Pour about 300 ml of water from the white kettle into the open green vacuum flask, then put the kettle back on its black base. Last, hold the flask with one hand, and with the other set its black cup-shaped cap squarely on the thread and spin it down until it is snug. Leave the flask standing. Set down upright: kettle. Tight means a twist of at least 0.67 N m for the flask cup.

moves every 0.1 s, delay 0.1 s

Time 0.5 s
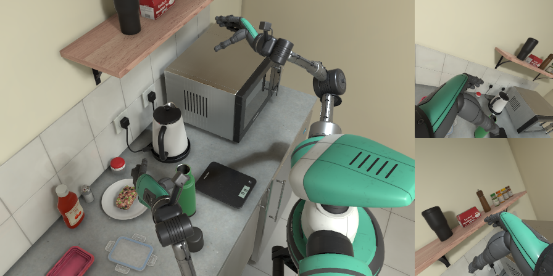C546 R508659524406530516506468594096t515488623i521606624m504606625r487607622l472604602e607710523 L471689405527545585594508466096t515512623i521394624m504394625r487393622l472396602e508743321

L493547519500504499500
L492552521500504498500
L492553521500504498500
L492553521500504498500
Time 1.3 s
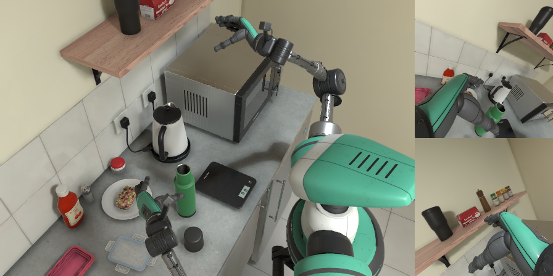C546 R508659524406530516506468594096t515488623i521606624m504606625r487607622l472604602e607710523 L466729420537543582590505457096t515512623i521394624m504394625r487393622l472396602e513766325

L495554521500501498500
L497554520500501498500
L498554519
L498554519500501498500
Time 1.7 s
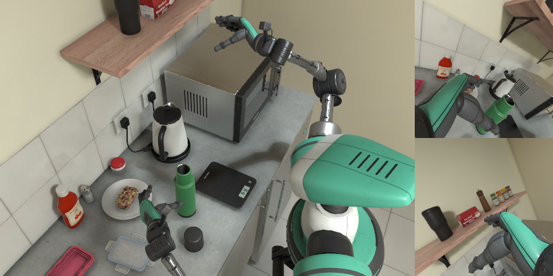C546 R508659524406530516506468594096t515488623i521606624m504606625r487607622l472604602e607710523 L464751429541542581589502454096t515512623i521394624m504394625r487393622l472396602e518776328

L498553519
L498551519500500498500
L498542515
L499529511500500499500
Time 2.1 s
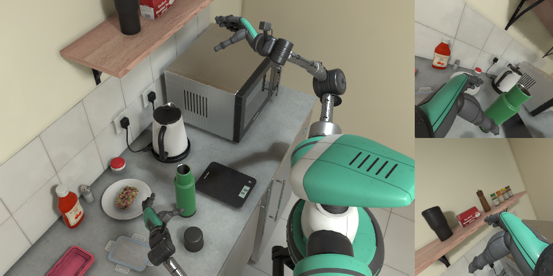C546 R508659524406530517506468594096t515488623i521606624m504606625r487607622l472604602e608710523 L464773436542541581588500453096t515512623i521394624m504394625r487393622l472396602e523784332

L499515506
L500506502
hold
hold
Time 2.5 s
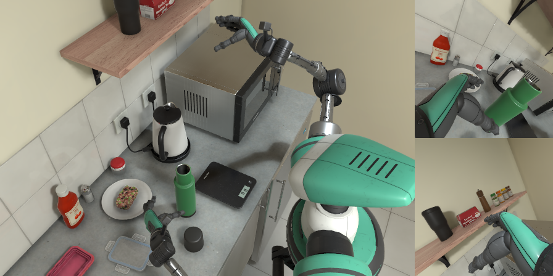C546 R508659524406530517506468594096t515488623i521606624m504606625r487607622l472604602e607710523 L463779439543541581588500453096t515512623i521394624m504394625r487393622l472396602e524787335

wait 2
L502500503e499499498
L504502506
L507504513
L510505518
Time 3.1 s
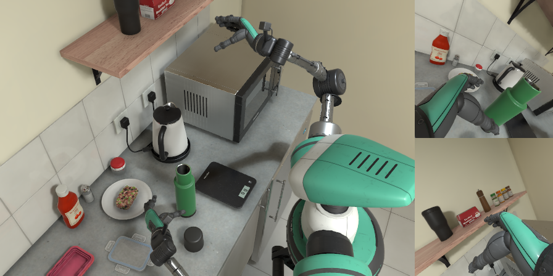C546 R508659524406530516506468594096t515488623i521606624m504606625r487607622l472604602e607710523 L464779439543541581588500453096t515512623i521394624m504394625r487393622l472396602e524787335

L513506523
L514507524
L514507525
L515507525
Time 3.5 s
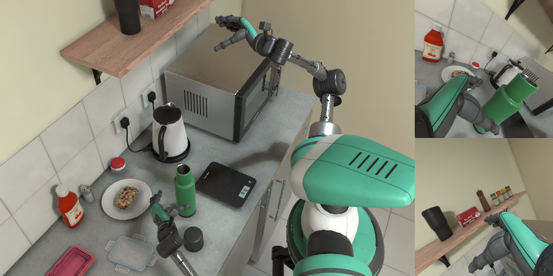C546 R508659524406530517506468594096t515488623i521606624m504606625r487607622l472604602e608710523 L469781448543541581588500453096t515512623i521394624m504394625r487393622l472396602e525788339

L514507524
L514507524e499499509
L513507523e496496506
L512506521e497497506
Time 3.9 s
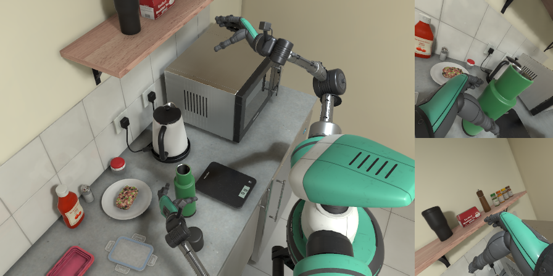C546 R508659524406530517506468594096t515488623i521606624m504606625r487607622l472604602e607710523 L474784458543541581588500453096t515512623i521394624m504394625r487393622l472396602e525789344

L509505516e500500507
L506503510e501501506
L503501505e501501503
Le500501501
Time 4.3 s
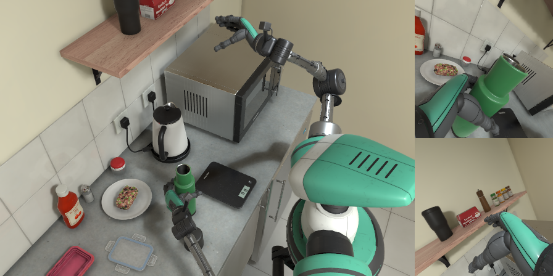C546 R508659524406530517506468594096t515488623i521606624m504606625r487607622l472604602e607710523 L478786465543541581588500453096t515512623i521394624m504394625r487393622l472396602e525789346

hold
hold
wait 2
Lt500498501i500502501m500503500r500503500l500502501
Lt500492501i500508501m500508500r500509500l500506503
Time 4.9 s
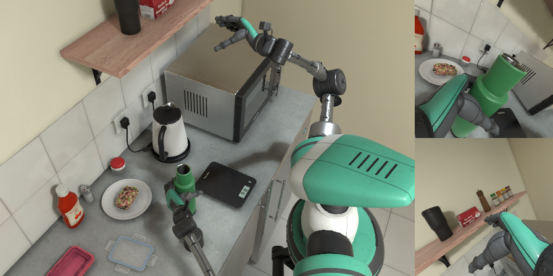C546 R508659524406530516506468594096t515488623i521606624m504606625r487607622l472604602e608710523 L479787465543541581588500453096t515512623i521394624m504394625r487393622l472396602e525789346

Lt500489501i500511501m500512500r500512500l500508504
Lt500488500i500513500m500512500r500512500
Lt500488500i500511500m500512500r500512500l500505502
Lt500487500i500511500m500512500r500512500l501507503
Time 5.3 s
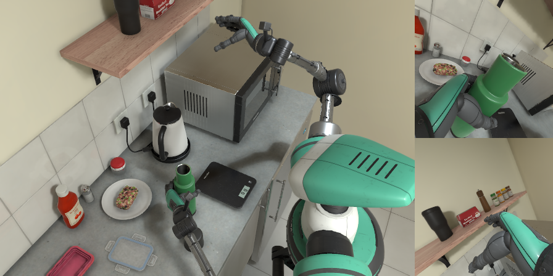C546 R508659524406530516506468594096t515488623i521606624m504606625r487607622l472604602e608710523 L478787465543541581588500453076t515499624i521409625m504407625r488407622l472404606e525789346

Lt500486500i500512500m500512500r500512500l501512503
Lt500499500i500511500m500512500r500499500l500515502
Lt500491500i500501500m500501500r500501500l500507500
Lt501470497i500507499m500504499r500503500l500498500
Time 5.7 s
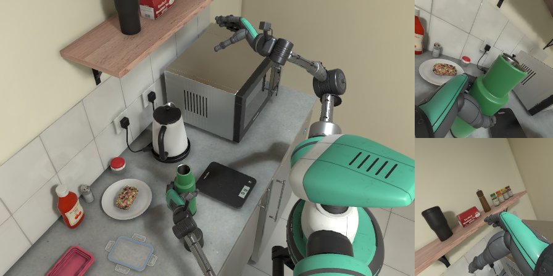C546 R508659524406530516506468594096t515488623i521606624m504606625r487607622l472604602e608710523 L478787465543541581588500453062t515496624i521420626m504418626r487414622l473418609e525789346

Lt503452490i499515498m500507498r500505500l500501500
Lt502453487i499521496m500512497r500507500
Lt502455487i499526495m500517496l501503501
Ll501505501
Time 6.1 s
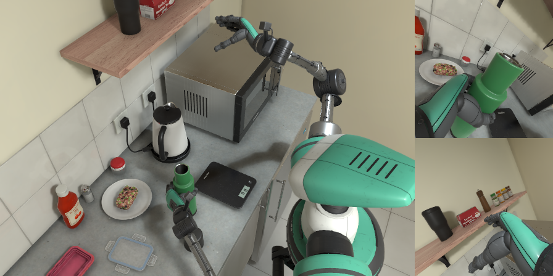C546 R508659524406530516506468594096t515488623i521606624m504606625r487607622l472604602e608710523 L479786465543541581588500453057t517488624i520417625m504415625r487413622l472415609e525789346

Lt500457488r501508499l501504501
L499500499501500500500l501503500
hold
hold
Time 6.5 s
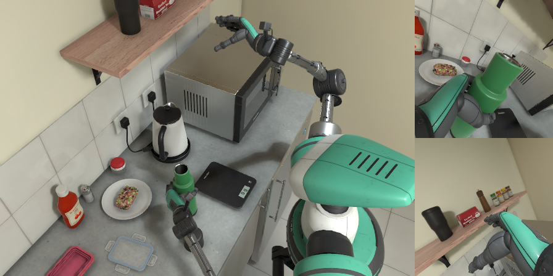C546 R508659524406530516506468594096t515488623i521606624m504606625r487607622l472604602e608710523 L478786465542540581588501453057t517489624i520418625m503415625r487413621l472415609e525789346

hold
Lt499456487i500525496m501516497r501508500l502504501
hold
hold
Lt498456488l502502500
